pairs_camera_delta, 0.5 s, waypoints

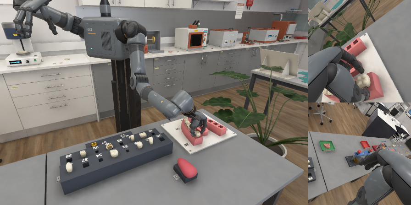R -438 -271 678, -1 90 44, -42 40 -82, 96, tips 17 -13 122, 29 106 123, 6 107 125, -18 107 121. L 210 144 856, -1 89 45, -81 26 -53, 22, tips 17 -20 123, 26 -72 125, 6 -44 71, -13 -41 62. Base. Camera 571, 1 -90 -44

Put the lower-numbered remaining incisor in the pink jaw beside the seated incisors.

R: position x=+0 y=+0 z=+0 | L: position x=-10 y=-48 z=-24 rotation rx=+0.0 ry=+3.2 rz=+1.6 grip=+1 thumb thumb_x=+0 thumb_y=+0 thumb_z=+0 index index_x=+0 index_y=+0 index_z=+0 middle middle_x=+0 middle_y=+0 middle_z=+4 ring ring_x=+0 ring_y=+1 ring_z=+4 | base forward=+0 left=+0 turn_left=+0.0
